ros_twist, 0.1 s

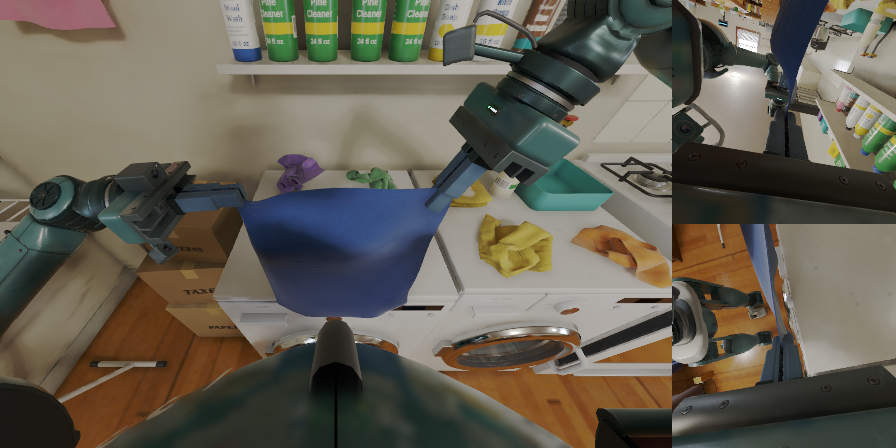R 336 -128 1175, 1 39 -92, 100 -1 0, 2. L 335 129 1183, -1 -100 8, 100 -1 -1, 2. Base. Head 0 45. Camera 111 0 1355, 71 0 -71, 0 -100 0

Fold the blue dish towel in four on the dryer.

right_twist: {linear: {x: -0.009, y: 0.001, z: -0.128}, angular: {x: 0.00, y: 0.00, z: 0.00}}
right_gripper: {position: 0.000}
left_twist: {linear: {x: -0.010, y: 0.000, z: -0.118}, angular: {x: 0.00, y: 0.00, z: 0.00}}
left_gripper: {position: 0.000}
cmd_vel: {linear: {x: 0.000, y: 0.000}, angular: {z: 0.00}}
head: {pan: 0.00, tilt: 0.00}
